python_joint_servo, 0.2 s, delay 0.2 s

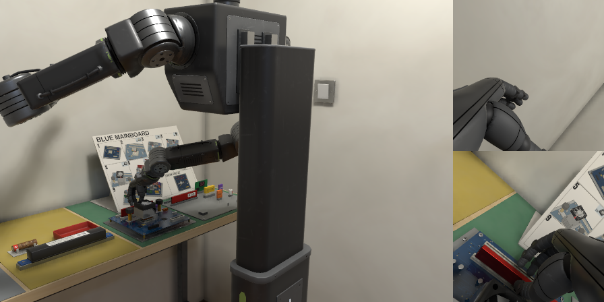R joints 19 14 -56 80 -11 -56 65, 489 -36 856, 5 4 -100, 100 -2 5, 15, tips 13 25 104, 22 52 105, 4 52 105, -9 35 49, -19 34 45. L joints 53 45 -63 90 17 28 134, 583 74 1306, -12 -98 17, -96 7 -27, 81, tips 13 10 103, 18 -89 104, 3 -89 105, -11 -90 102, -24 -88 86. Torso joints 924. Base. Camera -622 763 1330, 64 -74 -21, -75 -66 2
right.servo_j([0.340, 0.246, -0.979, 1.389, -0.190, -0.977, 1.135])
right.gripper.move(0.015)
right.move_thumb(0.013, 0.025, 0.104)
right.move_index(0.022, 0.052, 0.105)
right.move_middle(0.004, 0.052, 0.105)
right.move_ring(-0.009, 0.035, 0.049)
right.move_little(-0.019, 0.034, 0.045)
left.servo_j([0.930, 0.786, -1.092, 1.564, 0.301, 0.484, 2.339])
left.gripper.move(0.081)
left.move_thumb(0.013, 0.010, 0.103)
left.move_index(0.018, -0.089, 0.104)
left.move_middle(0.003, -0.089, 0.105)
left.move_ring(-0.011, -0.090, 0.102)
left.move_little(-0.024, -0.088, 0.086)
torso.move(0.924)
base.move(0.000, 0.000, 0.000)

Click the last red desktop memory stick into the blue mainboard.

right.servo_j([0.329, 0.439, -0.942, 1.587, -0.066, -1.009, 1.076])
right.gripper.move(0.017)
right.move_thumb(0.012, 0.024, 0.104)
right.move_index(0.021, 0.054, 0.106)
right.move_middle(0.004, 0.054, 0.105)
right.move_ring(-0.009, 0.035, 0.053)
right.move_little(-0.018, 0.033, 0.049)
